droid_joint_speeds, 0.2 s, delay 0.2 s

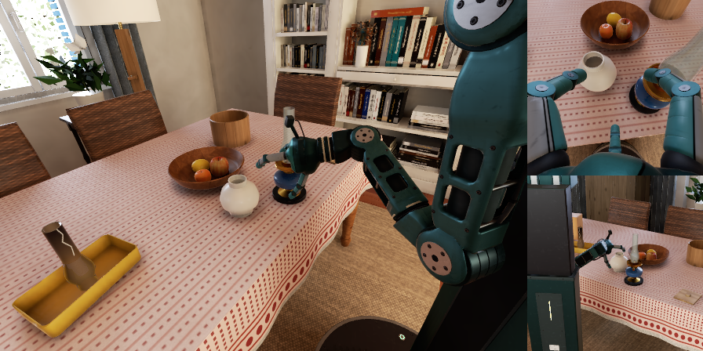R joints 63 -14 130 67 -70 76, 377 -248 944, 66 -48 -58, -74 -54 -40, 119, tips 0 -55 152, 49 28 153, -80 46 150. Torso joints 665. Base. Camera 300 371 1296, 16 -84 -52, -99 -15 -6

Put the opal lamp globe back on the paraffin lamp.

[-0.41, 0.02, -0.22, -0.17, 0.42, 0.05, 0.19, 0.000, 0.000, 0.000, 0.000, 0.000, 0.000, 0.000, 0.000, 0.000, 0.000, 0.000, 0.000, 0.00]
